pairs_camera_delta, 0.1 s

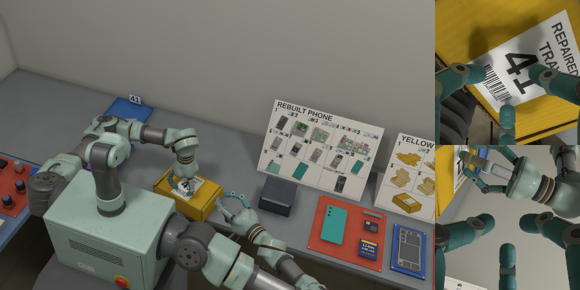R 18 184 1466, -61 -55 57, 13 -78 -61, 29, tips 0 -23 147, 19 11 146, -20 12 146. L -119 151 1626, -6 70 71, 53 -58 62, 48, tips 0 32 146, 28 -16 146, -27 -16 146. Base. Camera 2151, 6 -71 -71

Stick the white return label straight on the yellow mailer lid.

R: position x=+0 y=+0 z=+0 grip=+1 index index_x=+0 index_y=+0 index_z=+0 middle middle_x=+0 middle_y=+0 middle_z=+0 | L: position x=-12 y=-31 z=-19 rotation rx=-0.3 ry=+0.0 rz=+0.1 grip=+1 thumb thumb_x=+0 thumb_y=+0 thumb_z=+1 index index_x=+0 index_y=+0 index_z=+0 middle middle_x=+0 middle_y=+0 middle_z=+0 | base forward=+0 left=+0 turn_left=+0.0
